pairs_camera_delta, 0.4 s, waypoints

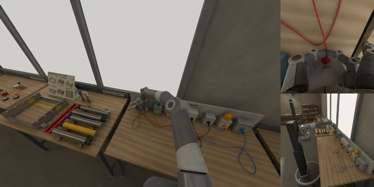R -7 180 1107, -18 68 71, -95 -30 4, 0, tips 0 -15 158, 30 110 168, 0 8 160, -30 110 168. Base. Camera 898, 0 -77 -64

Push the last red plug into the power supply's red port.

position x=+1 y=-1 z=+0 rotation rx=+0.4 ry=-0.2 rz=-0.2 grip=+12 thumb thumb_x=+0 thumb_y=-6 thumb_z=+0 index index_x=+0 index_y=+11 index_z=-8 middle middle_x=+0 middle_y=+10 middle_z=+0 ring ring_x=+0 ring_y=+14 ring_z=-10 | base forward=+0 left=+0 turn_left=+0.0
